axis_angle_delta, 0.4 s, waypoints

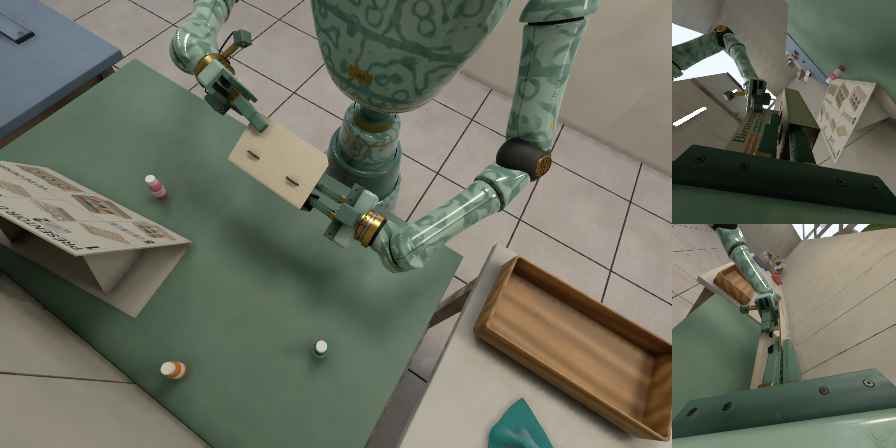R 400 -62 264, 25 96 -13, 50 -1 87, 1. L 427 64 196, -1 -100 1, 87 -1 -50, 16. Base. Camera 718 261 761, -41 -18 -89, -55 83 8

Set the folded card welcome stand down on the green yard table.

right position: 0.0 0.0 0.0; rotation: 0.61 0.79 -0.03 0.3; gripper: 0.0
left position: 0.1 5.1 -0.1; rotation: 0.51 -0.85 -0.10 1.9
base: 0.0 0.0 0.0
